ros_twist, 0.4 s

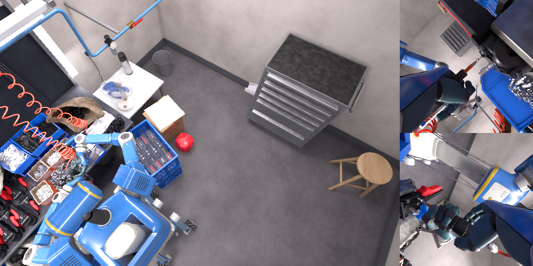R 516 -19 183, 0 98 -22, -100 0 0, 39, tips 15 20 124, 21 74 126, 4 73 126. L 559 -51 127, 75 -66 -2, 66 75 0, 0, tips 36 -64 102, 20 -36 70, 6 -34 70. Base. Camera -360 -236 1559, 25 -33 -91, -81 -59 -1

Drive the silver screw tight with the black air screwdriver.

right_twist: {linear: {x: 0.000, y: 0.000, z: 0.000}, angular: {x: 0.00, y: 0.00, z: 0.00}}
right_gripper: {position: 0.024}
right_thumb: {thumb_x: 0.004, thumb_y: 0.001, thumb_z: 0.001}
right_index: {index_x: 0.000, index_y: 0.000, index_z: 0.000}
right_middle: {middle_x: -0.003, middle_y: 0.001, middle_z: -0.001}
left_twist: {linear: {x: 0.000, y: 0.000, z: 0.000}, angular: {x: 0.00, y: 0.00, z: 0.00}}
left_gripper: {position: 0.000}
left_thumb: {thumb_x: 0.000, thumb_y: 0.000, thumb_z: 0.000}
left_index: {index_x: 0.000, index_y: 0.000, index_z: 0.000}
left_middle: {middle_x: 0.000, middle_y: 0.000, middle_z: 0.000}
cmd_vel: {linear: {x: 0.000, y: 0.000}, angular: {z: 0.000}}
